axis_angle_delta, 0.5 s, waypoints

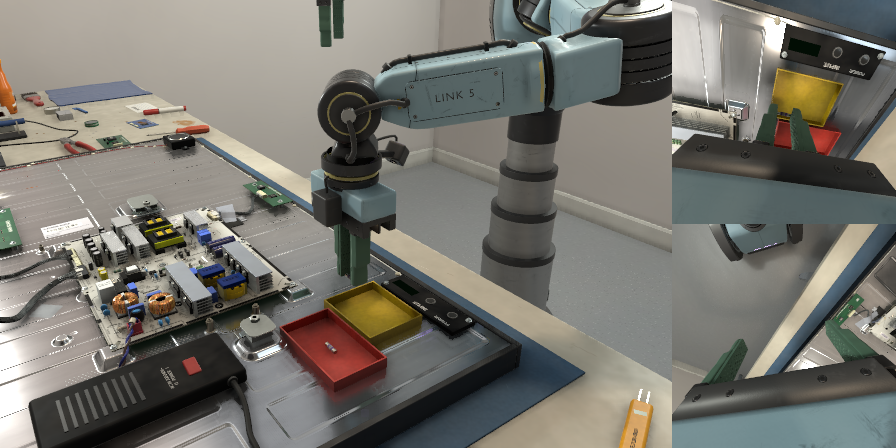R 414 81 1104, 0 0 -100, 0 100 0, 110. L 281 622 890, 1 -1 -100, -70 71 -1, 19. Camera 170 1226 1245, 19 -88 -43, -98 -20 -3

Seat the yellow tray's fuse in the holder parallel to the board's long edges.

right position: 0.0 0.0 0.0
left position: 16.9 -7.1 2.6; rotation: -0.13 0.02 -0.99 1.7; gripper: 1.5
